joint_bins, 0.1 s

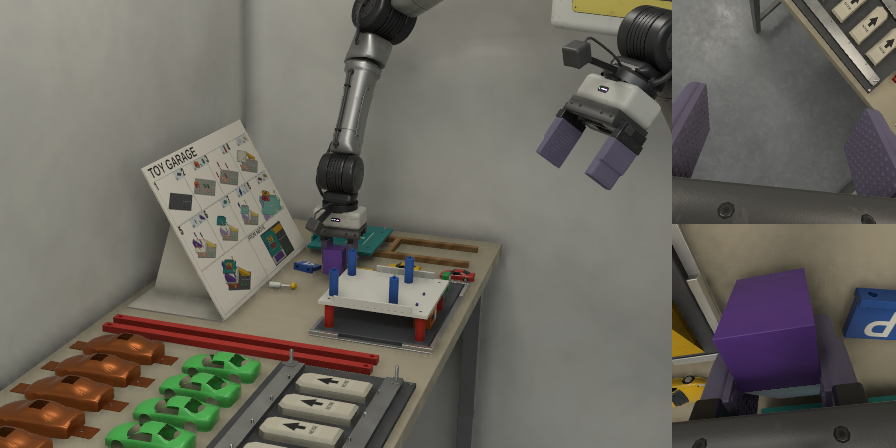R joints 2 66 -65 83 56 -31 -3, 208 -518 35, 0 0 -100, 52 -86 0, 37. L joints 14 6 -4 131 16 -109 -5, 466 198 421, 54 -19 -82, -34 -94 0, 94. Torso joints 662. Base. Camera 1451 893 724, -62 -72 -31, -76 65 2

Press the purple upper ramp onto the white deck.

126 136 130 140 126 125 134 74 128 128 128 128 128 128 128 255 128 128 128 128
